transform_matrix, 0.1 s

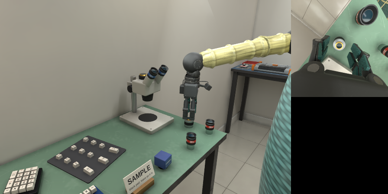R 621 -176 70, 1 0 -100, -61 79 -1, 64. Camera 41 452 465, 78 -52 -35, -56 -83 -2
matrix: -0.790 -0.614 0.011 0.621 -0.614 0.790 0.000 -0.176 -0.009 -0.007 -1.000 0.070; gripper: 0.064

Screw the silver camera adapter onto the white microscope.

matrix: -0.790 -0.613 0.014 0.621 -0.613 0.790 0.000 -0.177 -0.011 -0.008 -1.000 0.043
